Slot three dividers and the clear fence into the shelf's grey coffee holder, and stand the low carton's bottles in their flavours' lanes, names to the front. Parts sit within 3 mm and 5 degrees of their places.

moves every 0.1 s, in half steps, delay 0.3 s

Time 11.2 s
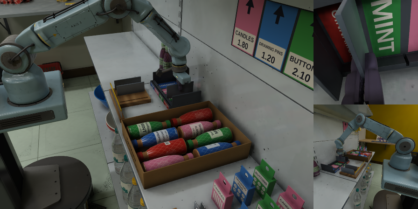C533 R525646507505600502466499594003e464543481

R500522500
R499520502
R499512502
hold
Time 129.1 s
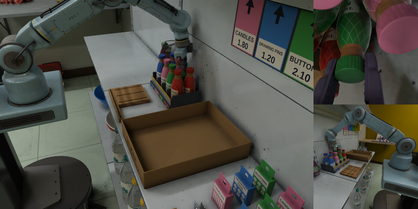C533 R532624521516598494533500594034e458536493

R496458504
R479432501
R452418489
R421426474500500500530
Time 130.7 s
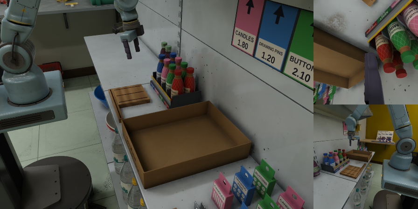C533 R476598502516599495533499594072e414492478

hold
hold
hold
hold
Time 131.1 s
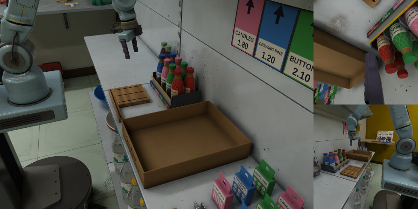C533 R476598502516599495533500594072e414492478

hold
hold
hold
hold
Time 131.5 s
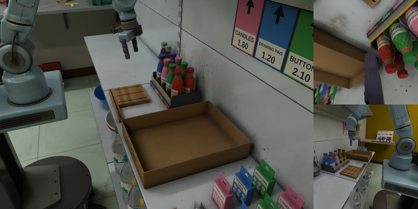C533 R476598502516599495533500594072e414492478

hold
hold
hold
hold
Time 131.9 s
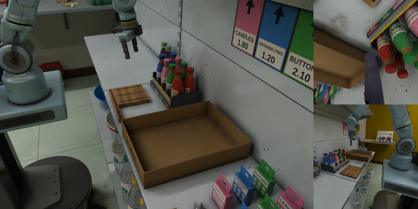C533 R476598502516599495533500594072e414492478

done
